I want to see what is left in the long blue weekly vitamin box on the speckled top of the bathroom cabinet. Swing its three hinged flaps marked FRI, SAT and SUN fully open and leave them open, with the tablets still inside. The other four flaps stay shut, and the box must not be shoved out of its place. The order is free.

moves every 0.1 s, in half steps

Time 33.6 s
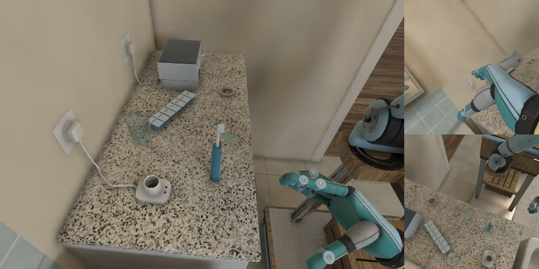C546 R539584289401498486487462592096t515488623i521606624m504606625r487607622l472604602e613513305

R502498501
Rm500498500
Ri498500500m500481499r500489501l500498501
Ri496500500m500456485r500458494l502476507
Ri495500500m502444462r502436467l506446496
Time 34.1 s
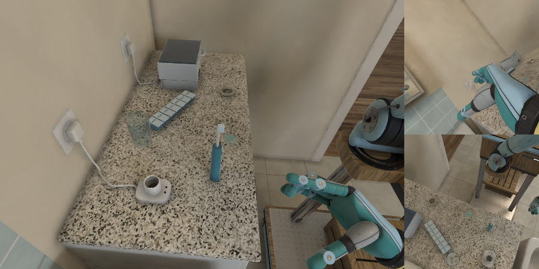C546 R539584288401499486487462592087t515488623i518605624m504574619r487580621l473591608e613512305

Ri496500500m502457456r503447447l507438468
Rm502480467r502475452l504460454
Rl502486464
Rm500498493
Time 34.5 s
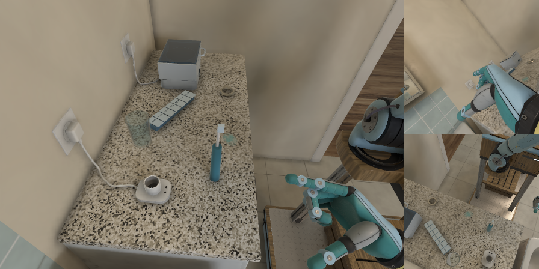C546 R539584288401499486487462592071t515488623i515605624m506543578r490540568l478538565e613512305

R501498503i500497501m500500495r500500498l501501493
R489494526491508501500t500503501i500492502
R470486566477522501500t500507501i500488501
R455482603463534503500t500510501i500488500
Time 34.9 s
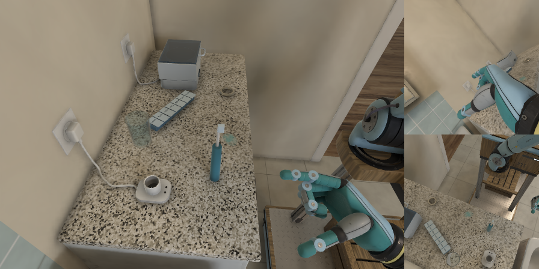C546 R536583295400497492494469595062t515492624i516595626m506543574r490540567l479539559e612512307

R451480623457540503500t500511501i500489494
R456484627454540506500t500510499i500490489
R462486627452540505500t500509495i500490485
R472490623451540507500t500511488i501491487
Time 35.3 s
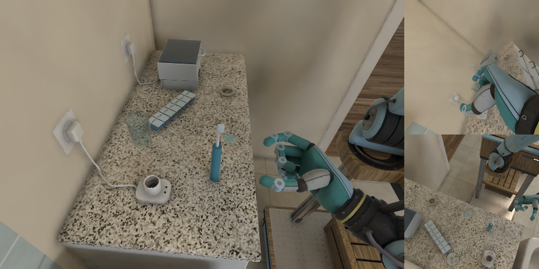C546 R529580316401495516516495599041t515506622i516580612m506543574r490540567l479539559e608507316

R477494621451540509500t500511484i501491493
R484500617452540511500t500510486i500496497
R488504612452540511500t501508492i500497499
R494508608453540514500t500503497i500498500
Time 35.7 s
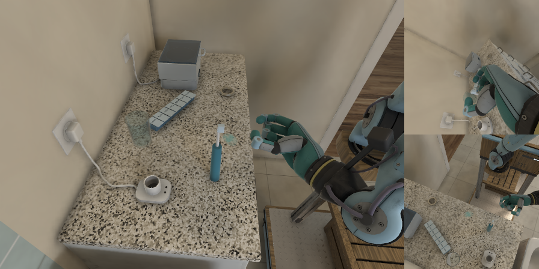C546 R526581337408497539537523590026t516518607i516574607m506543574r490540567l479539559e606504326

R498510602453540516500t501504499
R501514597454540516500t500502500i500498500r500500499
R505518592454538518500t500507499i501494498m500500497r500500497l500500498
R507520587453538520500t500501500i500500499m500500501r500500499l500499500
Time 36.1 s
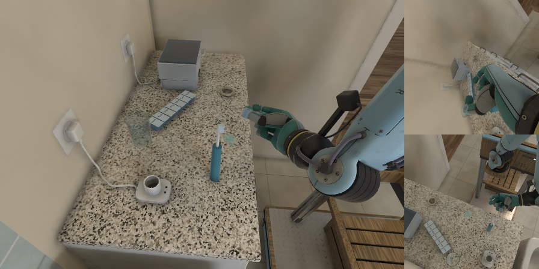C546 R527583354419501559552550570019t516522606i517570607m506544573r490540565l479539558e605501334

R507522580455538521500t500502499i500498499m501500500l501500500
R509524575454538523500t500498500i499503501m500500502r500500501l500500501
R508526570456538523500
R510528565458538526500t500499501
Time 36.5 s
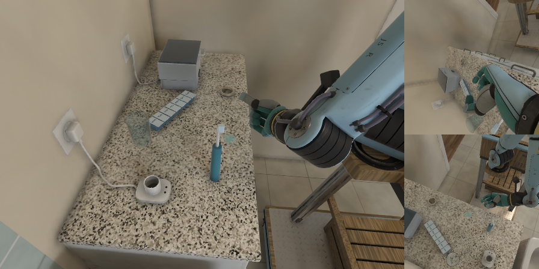C546 R529588367434508575556572542021t516521606i517572607m506543574r490540566l478539559e606499342

R508530559458538526500
R508530553459538529500
R504530550459538529500
R504530546460540531500
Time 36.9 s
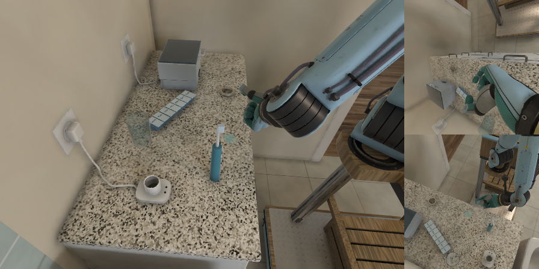C546 R530594376450517585548587512021t516521607i517572607m506543574r490540566l478539559e607498347

R503530541462540532500
R500530538464540532500
R497528535465538535500
R492528531465540535500
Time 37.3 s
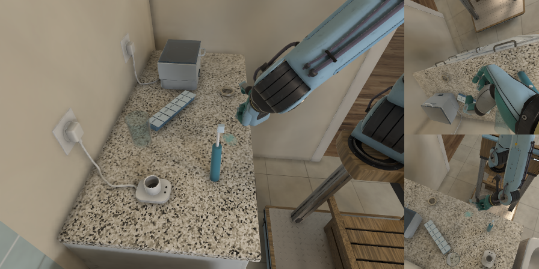C546 R530600383466526590530594484021t516521607i517572607m506543574r490540566l478539559e607498350

R489526528467538535500
R485526527469540536500
R483524526470540539500
R482524523470540539500
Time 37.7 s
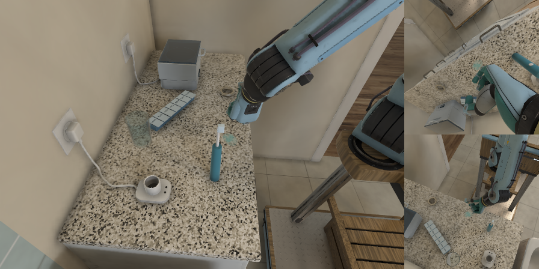C546 R528605388481537591503593463021t516521607i517572607m506543574r490540566l478539559e606498353

R477522524470538539500
R473520523472538539500
R471518524473540542500
R467518523473540542500e489502494
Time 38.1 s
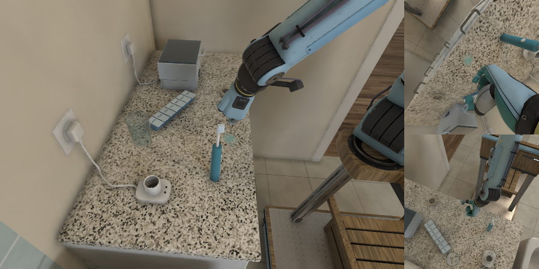C546 R524609391491548587472583452021t516521607i517572607m506543574r490540566l478539559e605498354

R465516524475540542500
R460514525477538543500
R460514527477538543500
R457512528477538543500
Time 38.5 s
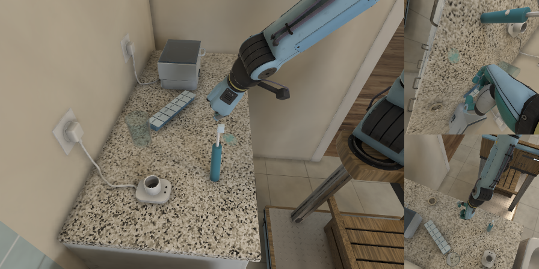C546 R518612396498558581443566452021t516521607i517572607m506543574r490540566l478539559e602499352

R456512530477538545500
R454510531479538546500
R453510533480538546500
R452510537480536546500
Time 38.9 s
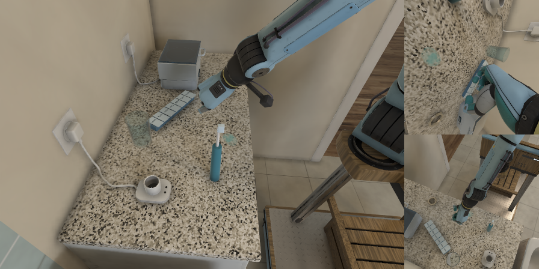C546 R510615401499567574418542461021t516521607i517572607m506543574r490540566l478539559e596501348

R451510539480536548500
R452508543480536548500
R453508546482536549500
R455508548482534549500
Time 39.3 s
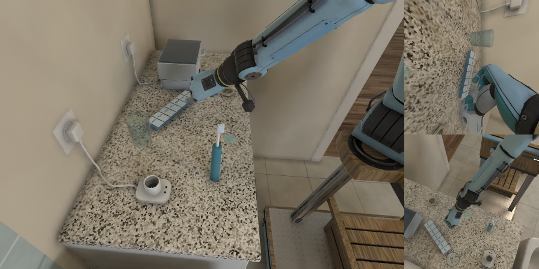C546 R502617407495575566404514477021t516521607i517572607m506543574r490540566l478539559e586506341

R458510551481532551500
R461512554481532551500
R464512558481532551500
R468512557484530549500
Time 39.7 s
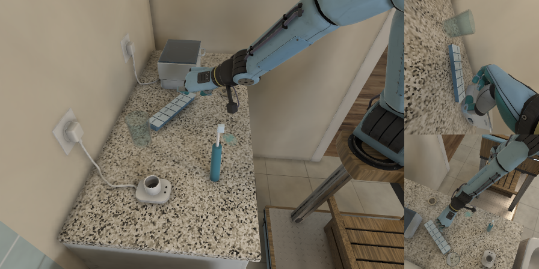C546 R494619416484579560401484495021t516521607i517572607m506543574r490540566l478539559e574513338

R475512557484526547500
R482512555485524546500
R486510556485522544500
R492508544489518534500
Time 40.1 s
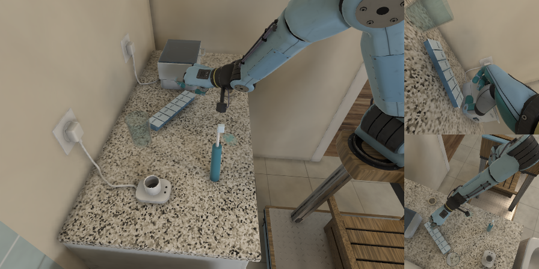C546 R490621426472578556409460511021t516521607i517572607m506543574r490540566l478539559e563520340

R497504528493510521500
hold
R501498503
hold
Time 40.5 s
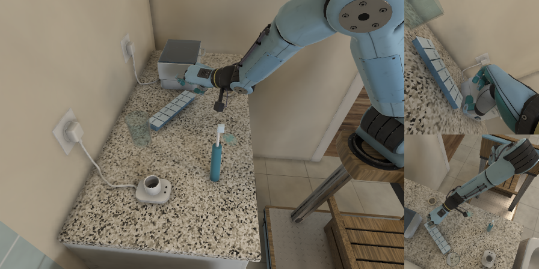C546 R490622428469577555412454515021t516521607i517572607m506543574r490540566l478539559e559522342

hold
hold
hold
R503496499
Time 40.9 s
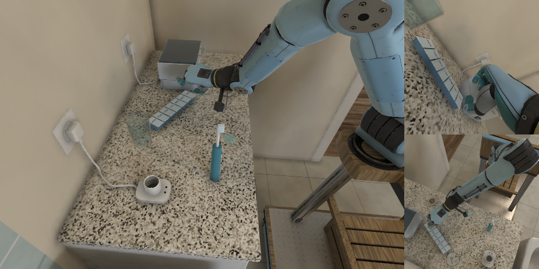C546 R490622428469577555412454515021t516521607i517572607m506543574r490540566l478539559e559522342

hold
hold
R503496499
hold
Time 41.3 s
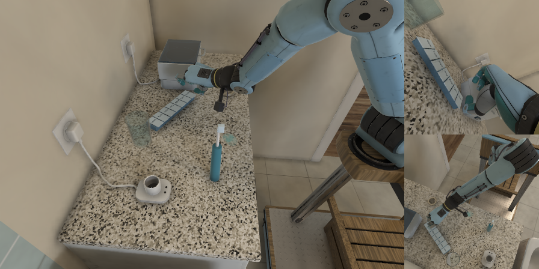C546 R490622428469577555412454515021t516521607i517572607m506543574r490540566l478539559e559522342

hold
hold
R503536522500502500500
R504570539
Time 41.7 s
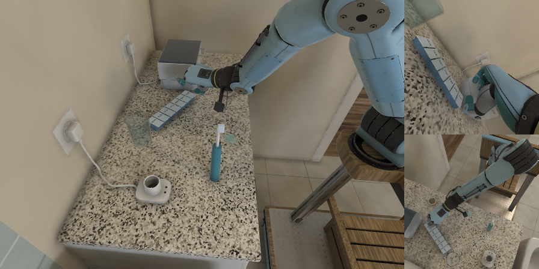C546 R490624429469577555412454515021t516521607i517572607m506543574r490540566l478539559e559522342

R501590540
R498578525
R493552515501500503500
R488530511
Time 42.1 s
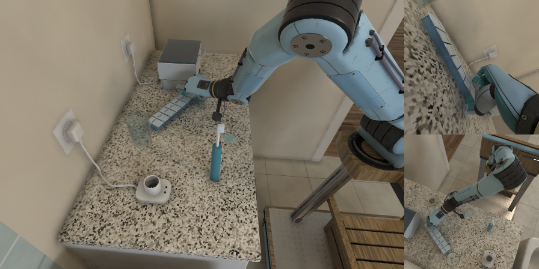C546 R489637434469577556413454515021t516521607i517572607m506543574r490540566l478539559e547534346

R486512510
R489502509498500499500
R494506506496500494500
R497510503492500487500
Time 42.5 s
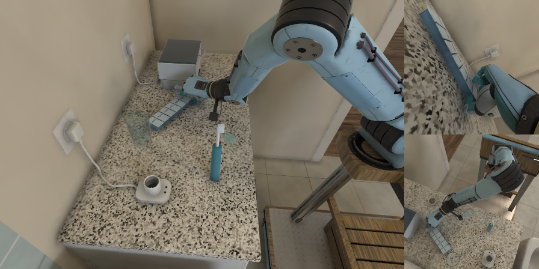C546 R487638436470578555412455516021t516522607i517572607m506543574r490540566l478539559e544536348

R500508500489500482500
R501506498486500479500
R501504498483500475500i500500502
R499502497480500470500
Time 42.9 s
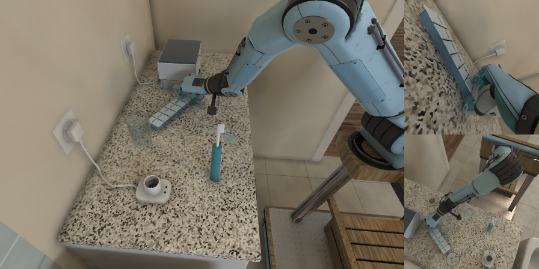C546 R488638436479585548408467520022t516521607i517573606m506543574r490540566l478539559e548531351

R499500497479498468500
R498498499481498468500
R495484503492498485500i499500503
R492470506504500501500i499500504e508492488
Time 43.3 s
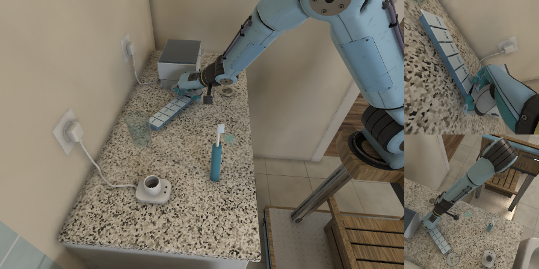C546 R487637435490591540404481521022t516521607i517572607m506543574r490540566l478539559e555523360

R489454509513500517500
R486442510519500525500i500500501
R481440513520500528500i500500499
R475446517520500528500i500500498
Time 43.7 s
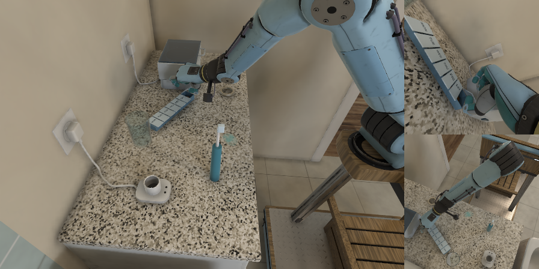C546 R484628438479585549408466518022t516521607i516573609m506543574r490540566l478539559e555524353

R470456522516500522500
R467466523511500516500i500500499
R470478522507500511500
R475486517506500508500
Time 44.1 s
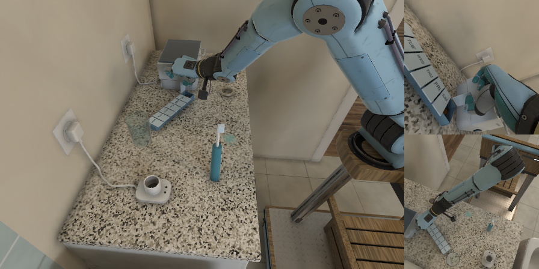C546 R478623442471579554411457516022t516521607i517573608m506543574r490540566l478539559e552527351

R481492513
R487496508
hold
hold
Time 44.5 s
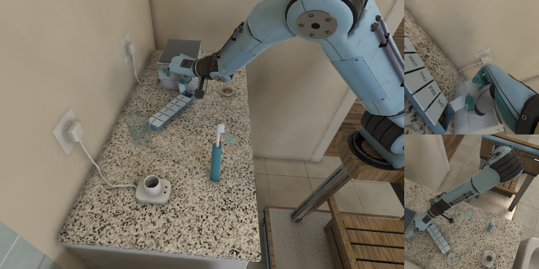C546 R476622443470578555412455516022t516521607i517573608m506543574r490540566l478539559e550529352

hold
hold
R519494475
R535492451
